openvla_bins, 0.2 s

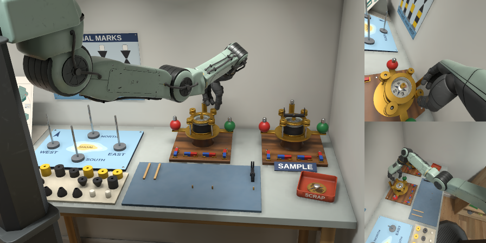R 125 -72 1670, 6 89 45, -49 -37 79, 31, tips 20 31 148, 30 82 150, 8 80 149, -14 48 79. Base. Camera 878, -6 -89 -46

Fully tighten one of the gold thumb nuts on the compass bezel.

129 135 132 128 128 128 64 128 123 130 128 130 129 128 130 129 128 128 129 128 128 128
